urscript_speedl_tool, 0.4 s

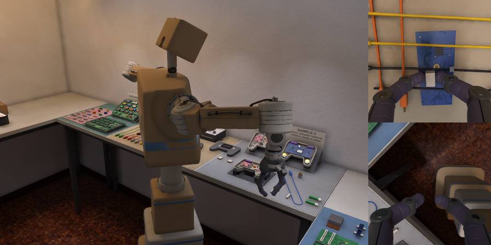R 313 652 1005, 0 100 0, -99 0 -17, 15, tips 0 -16 146, 0 16 147. L -131 776 1783, 0 100 0, 56 0 83, 15, tips 0 17 145, 0 -14 145. Base. Camera 793, 0 35 94, 100 0 0

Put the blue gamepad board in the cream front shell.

speedl(in_tool([0.000, 0.000, 0.000, 0.00, 0.00, 0.00]), a=5) # right
rq_move(225) # right
set_thumb([0.000, 0.000, 0.000]) # right
set_index([0.000, 0.000, 0.000]) # right
speedl(in_tool([-0.004, -0.002, 0.000, 0.00, 0.00, 0.00]), a=5) # left
rq_move(209) # left
set_thumb([0.000, 0.002, 0.000]) # left
set_index([0.000, 0.001, 0.000]) # left
set_base([0.000, 0.000, 0.000])
